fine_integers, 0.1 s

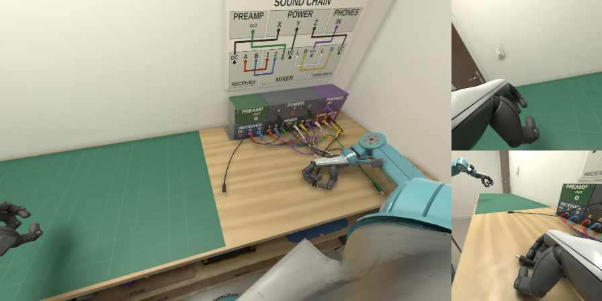R 257 -490 -3, -26 56 -79, 91 42 0, 11, tips 18 28 106, 17 65 107, 6 43 73. L 525 242 119, 38 -28 -88, -90 -32 -29, 12, tips 17 -28 107, 17 -66 108, 6 -44 74. Base. Head -33 45. Camera 150 -44 510, 59 -39 -71, -55 -84 0
25657,-49017,-272,-13676,-21502,-4713,1108,1766,2817,10614,1749,6515,10748,590,4335,7346,52488,24238,11923,-24275,18313,-7690,1182,1749,-2807,10673,1748,-6621,10781,600,-4357,7379,0,0,0,-5771,7853

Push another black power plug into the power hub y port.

25585,-48986,-553,-13678,-21471,-4679,843,1765,3117,10614,1749,6315,10748,584,4362,7425,52535,24164,11927,-24278,18315,-7679,1168,1673,-2801,10667,1715,-6639,10757,573,-4387,7382,10,-3,5,-5793,7853
